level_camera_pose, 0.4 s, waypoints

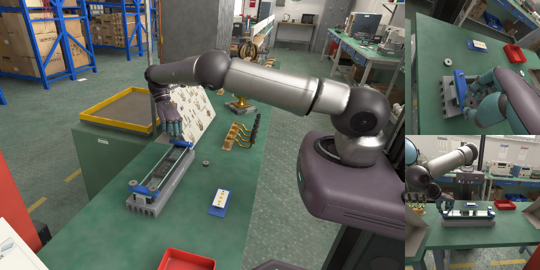R -90 460 800, -1 100 0, 55 0 -84, 17, tips 14 30 124, 24 61 126, 6 63 125, -10 42 57, -21 40 52. Base. Camera 1376, 2 49 87, 100 -4 0
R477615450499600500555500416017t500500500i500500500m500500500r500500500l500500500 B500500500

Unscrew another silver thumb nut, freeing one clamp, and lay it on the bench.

R477615450500600500600500500002t501517495i498490497m500494497r499500500l500501499
